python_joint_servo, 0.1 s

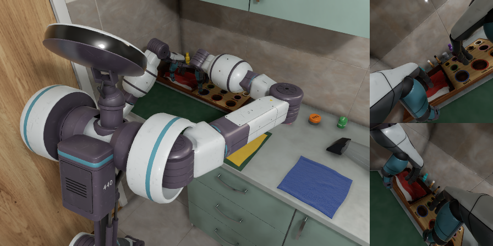R joints 103 31 -89 99 -132 69 -114, 793 19 136, 6 2 -100, 98 17 6, 57, tips 22 19 153, 30 96 155, 6 97 154. L joints 60 16 -16 98 19 -92 6, 830 186 134, 7 7 -99, -98 20 -6, 57, tips 21 -19 153, 30 -97 155, 5 -97 155. Torso joints 504. Base. Camera -394 -490 1004, 66 35 -66, 43 -90 -5
right.servo_j([1.803, 0.535, -1.554, 1.734, -2.301, 1.200, -1.985])
right.gripper.move(0.057)
right.move_thumb(0.022, 0.019, 0.153)
right.move_index(0.030, 0.096, 0.155)
right.move_middle(0.006, 0.097, 0.154)
left.servo_j([1.044, 0.282, -0.271, 1.712, 0.332, -1.606, 0.100])
left.gripper.move(0.057)
left.move_thumb(0.021, -0.019, 0.153)
left.move_index(0.030, -0.097, 0.155)
left.move_middle(0.005, -0.097, 0.155)
torso.move(0.504)
base.move(0.000, 0.000, 0.000)

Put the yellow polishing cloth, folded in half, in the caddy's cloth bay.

right.servo_j([1.803, 0.611, -1.555, 1.809, -2.297, 1.225, -1.969])
right.gripper.move(0.058)
right.move_index(0.030, 0.097, 0.155)
left.servo_j([1.031, 0.251, -0.297, 1.757, 0.324, -1.644, 0.126])
left.move_thumb(0.021, -0.020, 0.154)
left.move_index(0.030, -0.096, 0.155)
left.move_middle(0.006, -0.097, 0.155)
